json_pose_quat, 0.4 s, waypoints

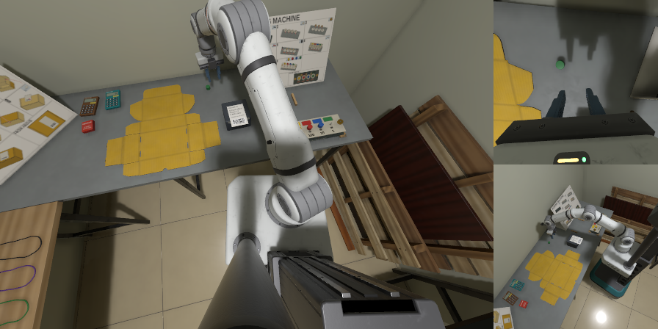R 671 299 98, -2 0 -100, 36 -93 0, 39. Base. Camera -20 149 696, 36 -1 -93, -1 -100 0
{"arm": {"position": [0.671, 0.299, 0.098], "rotation": [0.000, 0.983, 0.181, -0.009], "gripper": 0.039}, "base": [0.000, 0.000, 0.000]}

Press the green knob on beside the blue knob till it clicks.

{"arm": {"position": [0.703, 0.345, 0.062], "rotation": [0.000, 0.976, 0.217, -0.008]}}
